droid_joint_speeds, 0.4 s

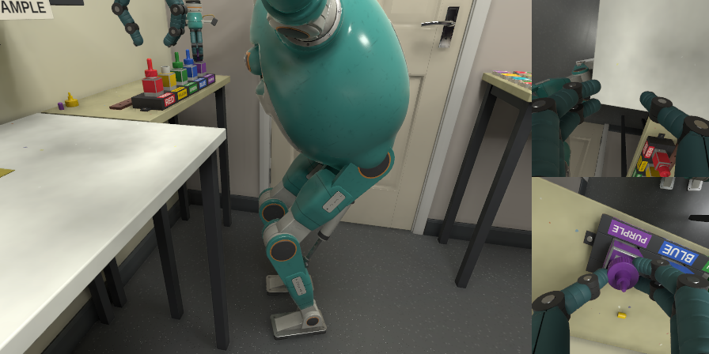R joints 112 123 -81 127 -73 85 113, 348 -424 905, -1 0 -100, -10 99 0, 23, tips 0 -20 145, 12 20 146, -12 21 146. L joints 131 95 -68 129 -57 101 58, 355 250 1015, 0 0 -100, 98 -17 0, 42, tips 0 30 146, 12 -29 147, -12 -29 146. Torso joints 364. Base. Camera 217 886 1056, -9 -88 -46, -100 10 1

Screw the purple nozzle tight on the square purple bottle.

[-0.15, 0.02, 0.13, 0.02, 0.02, -0.04, 1.41, 0.93, 0.000, 0.000, 0.000, 0.000, 0.000, 0.000, 0.000, 0.000, 0.000, 0.00, 0.00, 0.00, 0.00, 0.00, 0.00, 0.00, 0.66, 0.000, 0.000, 0.000, 0.000, 0.000, 0.000, 0.000, 0.000, 0.000, 0.000, 0.000, 0.000, 0.000]
